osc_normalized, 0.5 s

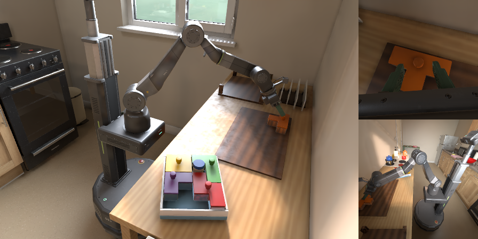R 760 256 899, 57 23 -79, 37 -93 0, 52. Base. Camera 765 -932 1487, -37 77 -52, 89 45 3

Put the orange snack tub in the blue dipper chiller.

[0.084, 0.039, -0.176, 0.000, 0.000, 0.000, 0.05, 0.000, 0.000, 0.000]
